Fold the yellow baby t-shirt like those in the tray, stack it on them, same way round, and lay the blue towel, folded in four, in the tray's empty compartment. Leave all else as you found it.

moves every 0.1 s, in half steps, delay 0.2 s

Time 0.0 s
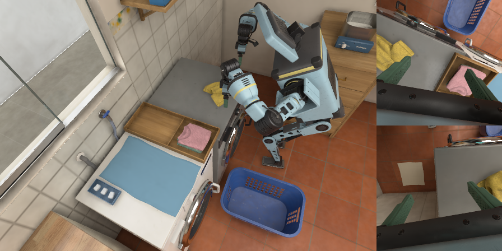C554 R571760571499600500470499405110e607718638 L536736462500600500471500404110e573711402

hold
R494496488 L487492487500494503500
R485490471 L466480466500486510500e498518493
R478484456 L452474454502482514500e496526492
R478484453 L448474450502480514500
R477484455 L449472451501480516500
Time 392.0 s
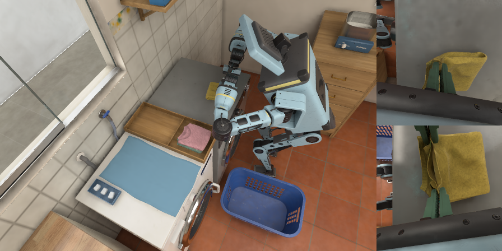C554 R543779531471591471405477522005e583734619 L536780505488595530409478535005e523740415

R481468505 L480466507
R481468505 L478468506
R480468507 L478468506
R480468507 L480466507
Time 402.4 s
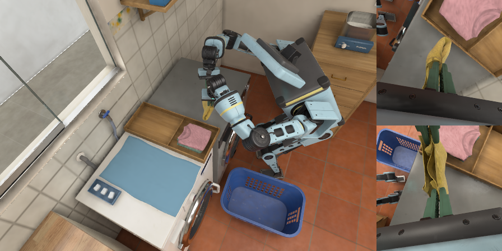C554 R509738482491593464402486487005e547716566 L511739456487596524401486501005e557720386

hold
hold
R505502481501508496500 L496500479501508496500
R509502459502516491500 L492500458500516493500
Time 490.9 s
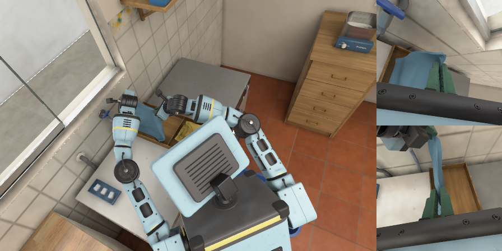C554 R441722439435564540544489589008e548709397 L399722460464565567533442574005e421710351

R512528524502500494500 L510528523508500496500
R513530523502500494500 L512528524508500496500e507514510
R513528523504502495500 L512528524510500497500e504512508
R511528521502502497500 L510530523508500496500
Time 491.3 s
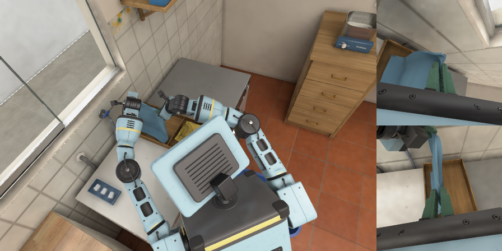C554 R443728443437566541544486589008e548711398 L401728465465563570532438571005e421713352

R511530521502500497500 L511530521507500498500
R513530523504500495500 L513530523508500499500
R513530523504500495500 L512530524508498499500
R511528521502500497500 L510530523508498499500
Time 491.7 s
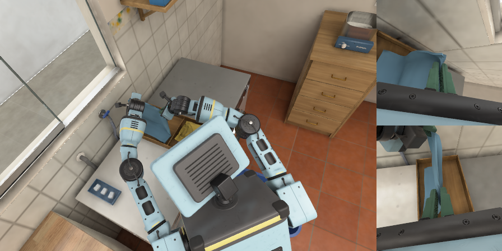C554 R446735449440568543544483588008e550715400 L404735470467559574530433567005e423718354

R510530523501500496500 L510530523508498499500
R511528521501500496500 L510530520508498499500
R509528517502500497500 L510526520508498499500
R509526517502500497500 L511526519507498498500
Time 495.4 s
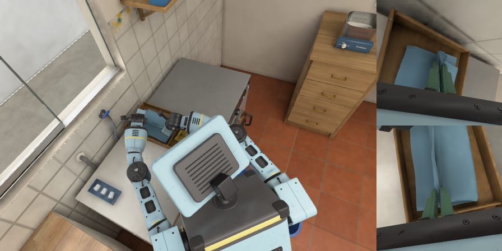C554 R442775445458583536547486587007e538730398 L401775468479575562539448576004e424736358

R494508488 L491510488
R498502496498500499500
hold
hold
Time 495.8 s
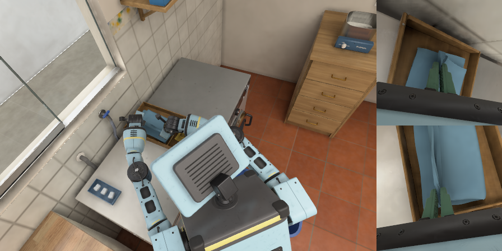C554 R441777442460585535548487587007e535732396 L399778465480579557539453579004e425737358

R498506493497500498500 L498506493494502501500
R494512485495502496500 L495510486492504501500
R491512483496502495500 L494512485489504501500
R492510484496502495500 L492512484489502501500
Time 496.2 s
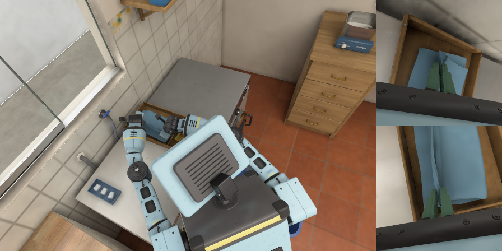C554 R440778441461586533548488587007e534732395 L399779465480581556540455580004e425737358

R495510486497502498500 L497510488492502501500
R496510489497502500500 L496508489493502502500
R496508489 L494508491495502504500
R497506490 L496506492495500504500
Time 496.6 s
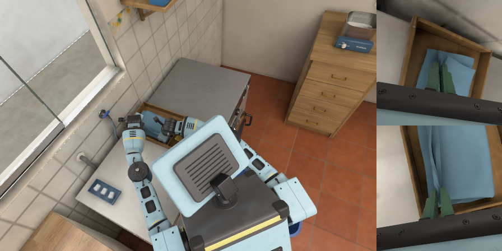C554 R439781438464588531549490586007e531733393 L398781461481584550543461582004e426737359

R499504492497500500500 L498506493496500502500
R498504493 L499504494
R498502496 L499502494497500500500
hold
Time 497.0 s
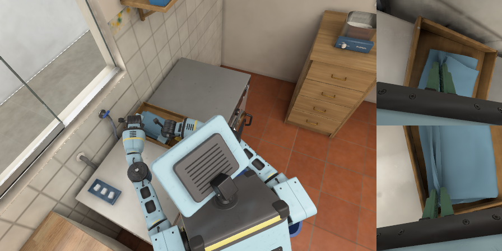C554 R438782436463588530549491587007e531733393 L397782460479585548543464582004e425737358

L500500500
hold
hold
R500500500499500502508 L500500500500500500510
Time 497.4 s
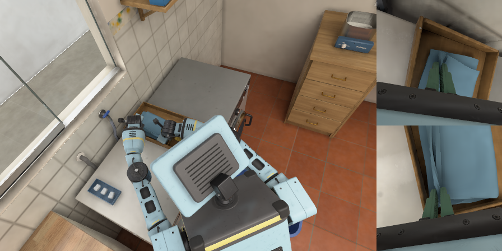C554 R438782436463588530549491587007e530734393 L397782460479586548543464583004e425737358

R500500500499502502512 L500500500500500500514
R500500500
L501500498499500502500
R500498500
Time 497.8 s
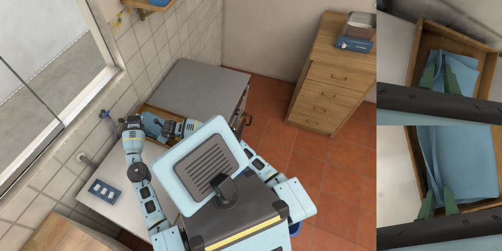C554 R438782436463588530550492586019e531734393 L397782460480585548543464583018e425737358

L498498499
R500498497 L497498498497500500500
R496498495497498500500 L498496496495500504500
R496496495496500502500 L499496494495500504500
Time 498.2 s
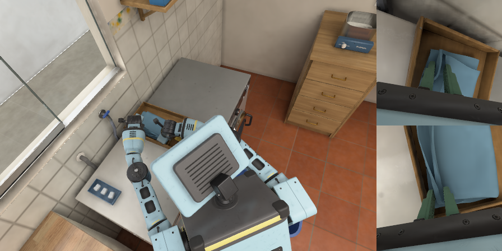C554 R438782436463588530550492586019e531734393 L397782459479586547544465583018e424737358

R498494493495500504500 L498494493495500504500
R498488493 L496490495496500502500
R498484496498500503500 L498484496
R496480495 L498480493497500500500
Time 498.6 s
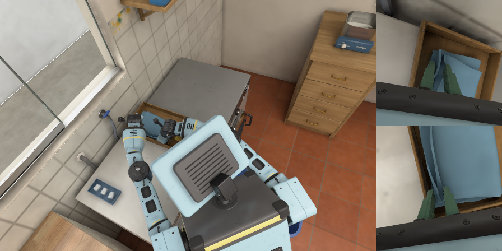C554 R437781434461588527550495587019e531733393 L396781458477587544544469584018e426736359

R496478492498500499503 L493478490497500500503
R495476484 L494476485499500502500e469476484
R493476480500498500500 L491474478498498503500
R496472482 L496472479497498500500
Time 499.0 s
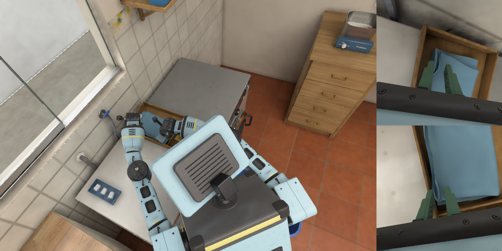C554 R436776433461588526550496587022e531731393 L396777457477587542545471585021e426734359

R502468491 L500468487
R507460498502498501500 L504460495502498501500
R512454501503498500503 L508454499504498501503
R514448505504498501500 L513448503504498501500
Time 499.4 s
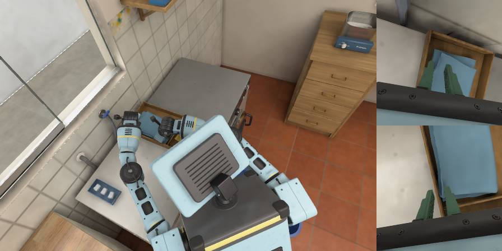C554 R436770429460588526549496587022e531728393 L395770453475588541544472585021e419729355

R515444507506498502500 L515442507507496500500
R522438514506500502500 L521438511509498502500
R522438517506498502500 L523438515509498502500
R513460513504498501500 L514460511
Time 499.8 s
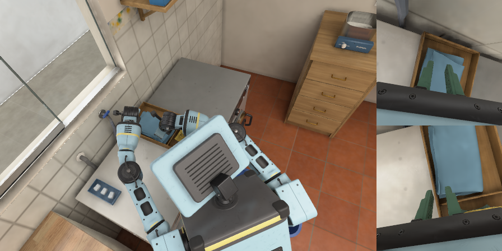C554 R439758431459587529548493588025e535722394 L398758454474585545542468585024e419724354

R505486504 L505486504
hold
hold
R528500499500504500505e533486516 L505494481502496497505e468486476
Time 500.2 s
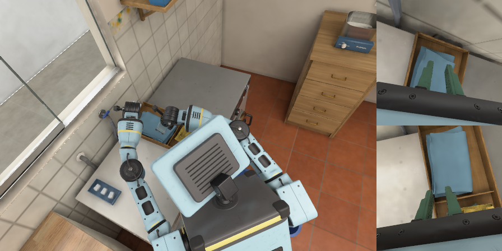C554 R442751433458586531547491588025e538717395 L400751455473584547542466584024e422720355

R560502498498506499509 L510490460502494494509
R572500497497508498500 L510488447500492493500
R571500496494508498504 L512490449499492492504
R570500498496506499500 L509490449499492492500
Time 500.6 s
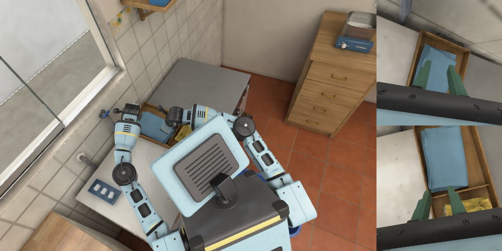C554 R450751432460586532550491586034e545715398 L402749450473584547538464585033e416718350

R570502498497506498504 L510488450500492493504
R568502497495506496500 L510488450500492493500
R568500497495508496504 L510490450500494493504e469486461
R568500497497508498500 L510490450499494492500
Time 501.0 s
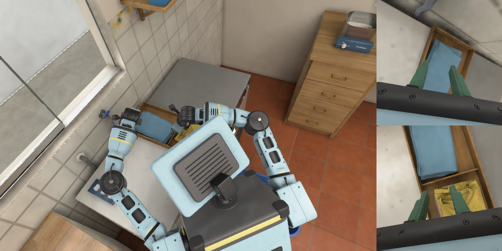C554 R465751431462587532554493584042e560713403 L404747439475585546531462587041e406715341

R570500498497506498504 L510490450499492492504
R570500498497506498500 L512488451500492493500
R568500497497506498504 L512490451500492493505
R566502493495506496500e560492498 L514494445502492491500
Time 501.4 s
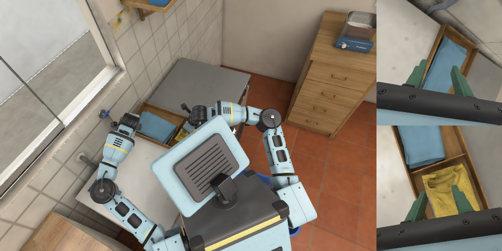C554 R480751431465588531558494581050e573713405 L406745428477586545524460589049e399713332

R567504491494508498505 L518500441502490491504
R567504488494508498500 L519502439500490493500
R567504488495506496504 L521504440500490493504
R566502490495506496500 L521504440500490493500e480500457
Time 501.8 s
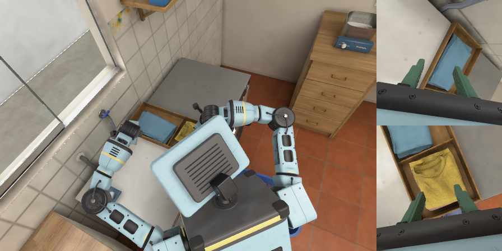C554 R495751429468590531563496578059e587712405 L410744416479587545515457589058e393713323

R567504488495506496504 L519504439502490491505e483496457
R567504488494506498500 L520504437502490491500
R567504488494508498504 L522504439500490493504
R567504488495508496500 L521504440500490493500
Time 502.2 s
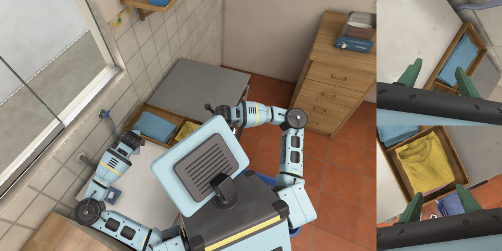C554 R510752426471591529566497575067e600713403 L414744402480587545506455589067e388713314

R566502490495506496505 L521502440500490493504
R566502490495506496500 L521502440502490491500
R565502487494506498504 L521504440502490491504e487518467
R565504487494506498500 L519504439500490493500
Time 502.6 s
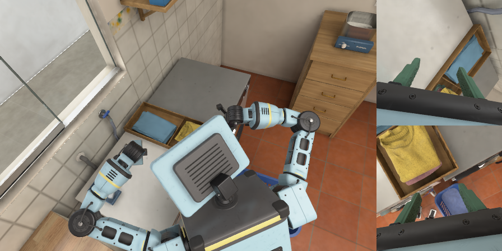C554 R524753424474593527570499572076e612715400 L419745389482587545497454589075e385715305

R563504490495506496500e552504472 L518504443500492493500
R538502494497504498500e529500482 L512502464501494496500
R512500497
hold
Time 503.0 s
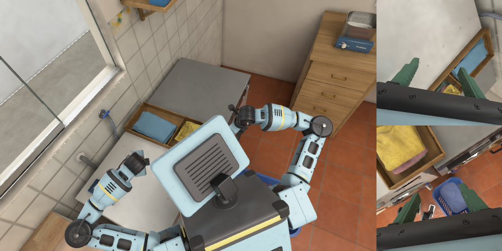C554 R538753421476594525573500568080e625717393 L423746376483587545488452587079e382718297

hold
hold
hold
hold
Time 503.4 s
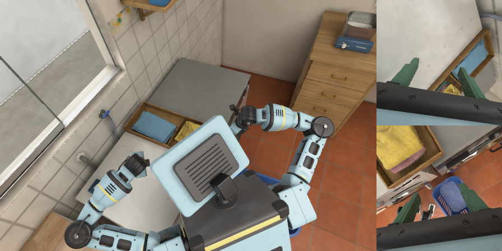C554 R538753421477594525573500568080e625717393 L423746376483588545488453587079e382718297

R499500502
hold
hold
hold
hold
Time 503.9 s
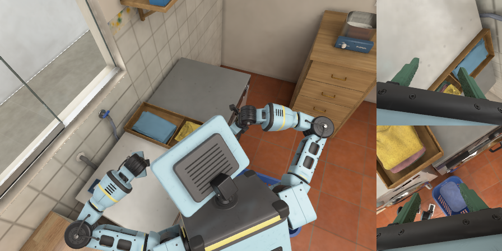C554 R538753421477594525573500568080e625717393 L423746376483588545488453587079e382718297

hold
hold
hold
hold
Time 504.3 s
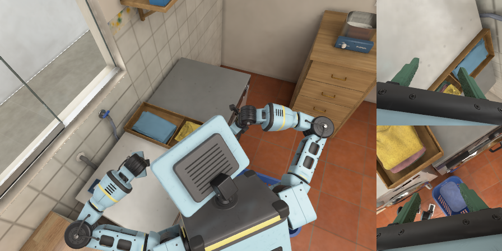C554 R538753421477594525573500568080e625717393 L423746376483588545488453587079e382718297

hold
hold
hold
hold
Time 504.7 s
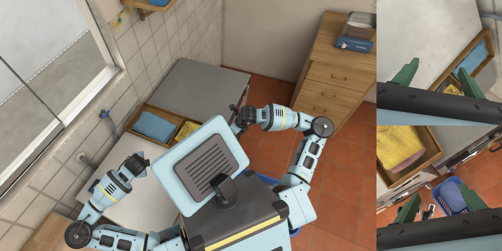C554 R538753421477594525573500568080e625717393 L423746376483588545488453587079e382718297

done
